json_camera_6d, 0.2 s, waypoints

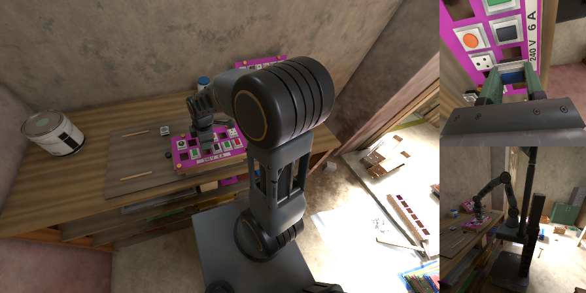R -59 -18 682, -1 58 82, 28 78 -55, 36. Base. Camera 677, 0 -57 -82
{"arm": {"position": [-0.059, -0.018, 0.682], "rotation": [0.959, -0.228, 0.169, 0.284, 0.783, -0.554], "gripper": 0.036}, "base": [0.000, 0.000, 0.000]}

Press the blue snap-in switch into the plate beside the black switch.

{"arm": {"position": [-0.059, -0.002, 0.704], "rotation": [0.963, -0.214, 0.165, 0.270, 0.786, -0.556], "gripper": 0.000}, "base": [0.000, 0.000, 0.000]}
